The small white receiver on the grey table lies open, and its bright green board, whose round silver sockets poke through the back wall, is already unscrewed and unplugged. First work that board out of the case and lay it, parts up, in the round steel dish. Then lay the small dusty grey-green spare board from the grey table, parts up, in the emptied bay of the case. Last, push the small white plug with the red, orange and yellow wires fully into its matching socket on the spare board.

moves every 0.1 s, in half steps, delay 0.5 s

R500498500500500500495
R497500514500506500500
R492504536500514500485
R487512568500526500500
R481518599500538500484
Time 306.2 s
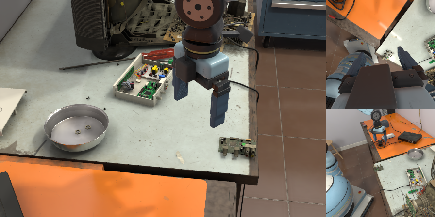C538 R518646439500600500437500578094e604521414

R476522621500546500500
R473524630500550500486
R470526634501552502500
R470526634501552502486
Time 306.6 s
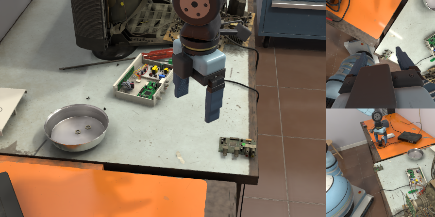C538 R516647444500600500443500582080e602522415

R472524633500550500500
R471524636500552500487
R472526633501550502500
R473530630501548502496
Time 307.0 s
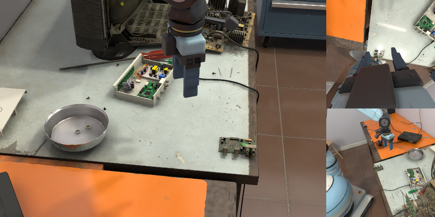C538 R511652470500600500474500597056e592529423

R476542616501538502500
R480558594502522499500
R486558566500510500500
R490546543
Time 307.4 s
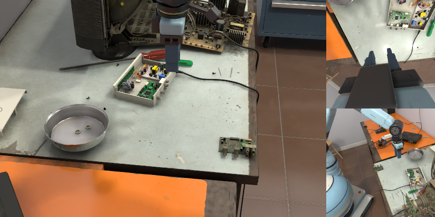C538 R505658499500600499513501599035e579540436

R496526527
R497514509
R499504506
hold
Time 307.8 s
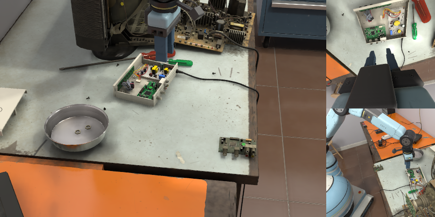C538 R500668521501600499535500594033e569556449

hold
hold
hold
hold
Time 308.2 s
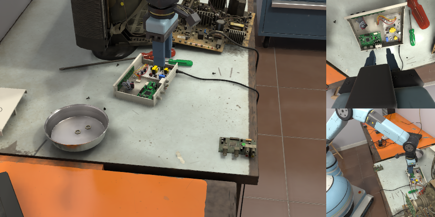C538 R499674526500600499536501593033e566563455

hold
hold
hold
R502496499
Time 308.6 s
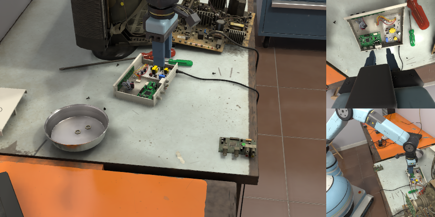C538 R498674526500600499536500593033e566563455

hold
hold
R501498502
hold
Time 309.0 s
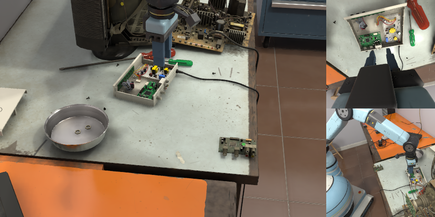C538 R498674526500600499536500593033e566563455

hold
R497506499
R493520497
R491536497
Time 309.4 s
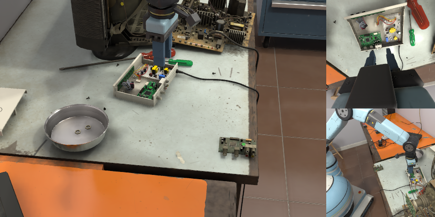C538 R499674526500600499536500593033e566563455

R488546496503500501500
R490548495
R493538497
R498528501
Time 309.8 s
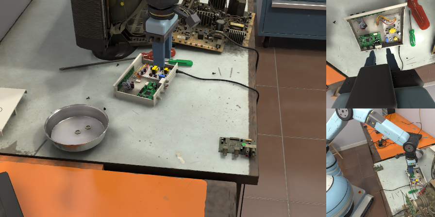C538 R498675526500600499536500593033e566564455

R500526500
R500516500
R500504500
hold
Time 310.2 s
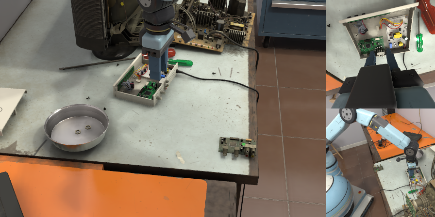C538 R496685525500600501536499593033e562568456

hold
R501498502500500500467
hold
hold
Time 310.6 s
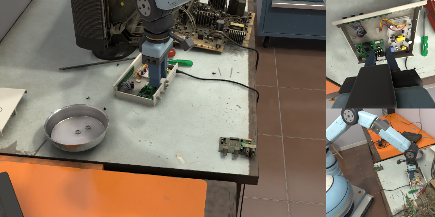C538 R496690525500600501536499593033e561572457

hold
hold
hold
R494496502
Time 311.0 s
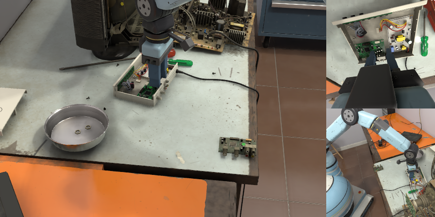C538 R496690525500600501536499593028e561572457

R487496506
R483498506
R486498507
R489498505
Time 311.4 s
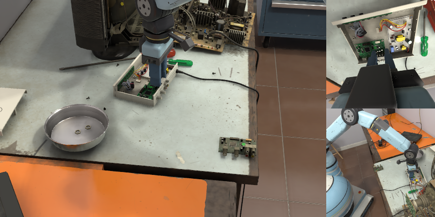C538 R496690525500600501536499593024e561572457

R493496504
R497496502
hold
hold
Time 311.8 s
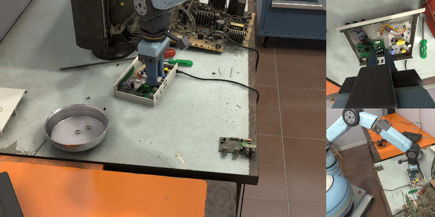C538 R493689526500600501536499593024e560573457

hold
hold
R500486500
R500470500
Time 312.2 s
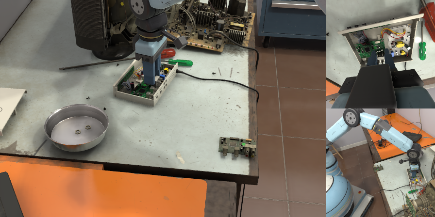C538 R492689527500600501536499593024e559575458

R500452500
R498440497
R487440480
R471446459500504500500
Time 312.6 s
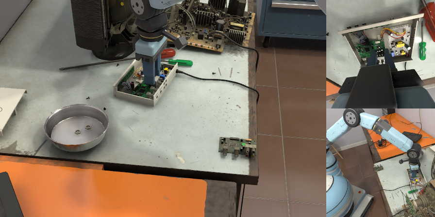C538 R492689527500600501536499593024e559575458

R449464433499514498500
R433480412497528499500
R422494398498538501500
R421500397500542500500
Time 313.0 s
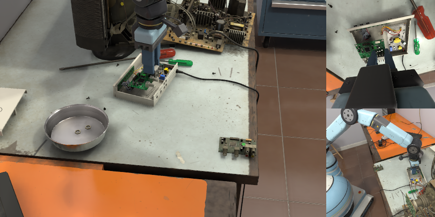C538 R491679526500600501536499593024e561571456

R420504395500544500500
R421504397500544500500
R429504406498540501500
R440512422500534500500
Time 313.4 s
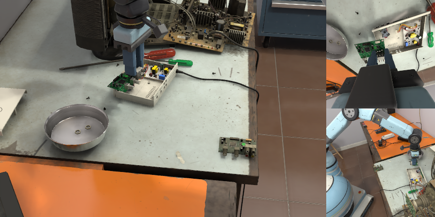C538 R479673510500600500549500587024e558568447

R463518455501522502500
R485528481
R499518498
R500510500
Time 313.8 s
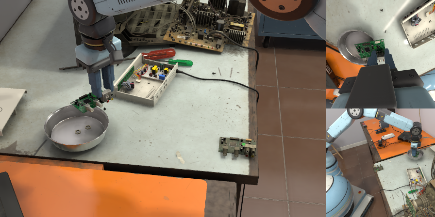C538 R462674488500600500574500567024e549573433

hold
hold
hold
hold
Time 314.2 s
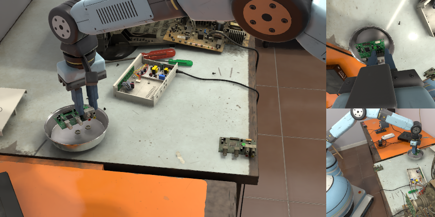C538 R455679480500600500582500557024e544578426

hold
hold
hold
R502508499
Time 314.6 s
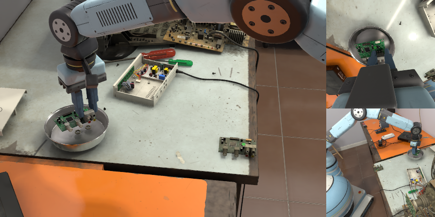C538 R455680480500600500582500557024e544579426

R502520499
R502528499
R502524499
R500518500
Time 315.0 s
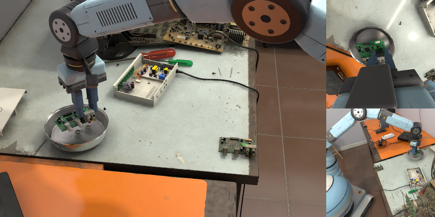C538 R455680480500600500582500557024e544579426

R500512500500500500510
R501506502500500500509
hold
hold
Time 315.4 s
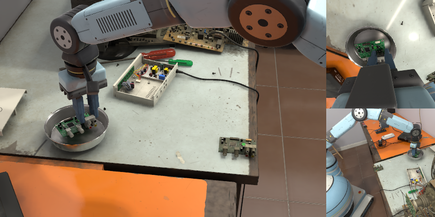C538 R456685479500600500582500557024e543581427

hold
hold
hold
R500476500
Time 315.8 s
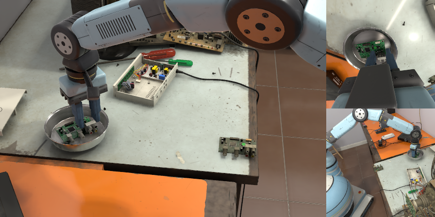C538 R456687479500600500582500557033e542582427

R503454501
R513434498500504500500
R531432496500508500500
R570450490500516500500
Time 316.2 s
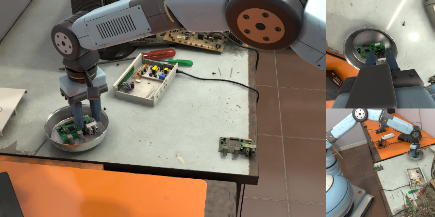C538 R456687479500600500582500557033e542582427

R608478487499524498500
R628492481499528498500
R633496480500528500500
R633496480500528500500
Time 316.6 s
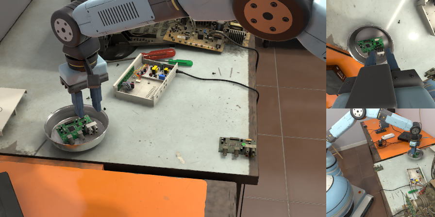C538 R457678479500600500583500555033e544578426

R631498481499530498500
R632498483499530498500
R633496480499530498500
R633496480499528498500
